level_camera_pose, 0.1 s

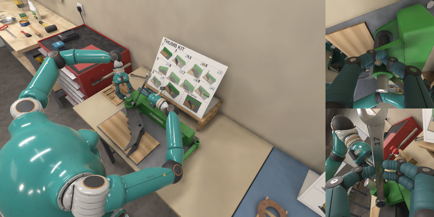R -117 713 763, -70 3 71, 50 73 47, 11, tips 0 -16 130, 12 13 130, -12 12 131. L -216 774 764, 17 89 -43, 90 4 43, 0, tips 0 10 145, 12 5 141, -12 -16 146. Base. Camera 900, 0 75 66, 100 0 0
R471678441430503571550573547011t500500500i500500500m500500500 L446694441517589457590504543000t500500500i500500500m500500500 B500500500

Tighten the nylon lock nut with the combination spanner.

R471678440430502571550573547000t500510494i500493497m500492496 L446693441521590461590497544000t500478488i500507495m500525488
